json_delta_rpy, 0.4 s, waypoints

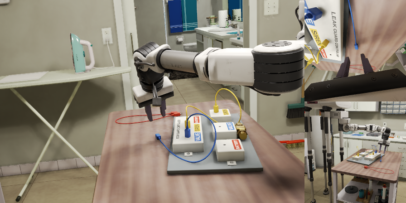R 703 -123 94, -6 -46 -89, 96 22 -18, 33. Base. Camera 762 861 420, -5 -96 -27, -99 8 -9

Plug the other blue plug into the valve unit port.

{"arm": {"position": {"x": -0.6, "y": 1.4, "z": -44.0}, "rotation": {"roll": -12.3, "pitch": -1.3, "yaw": 2.2}}}
